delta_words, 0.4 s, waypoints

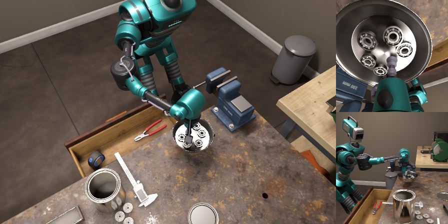R 78 837 507, 0 100 0, -99 0 -12, 0. Camera 896, 0 81 58, 100 0 0

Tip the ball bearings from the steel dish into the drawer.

R left 8 up 4 away 33 cw 16
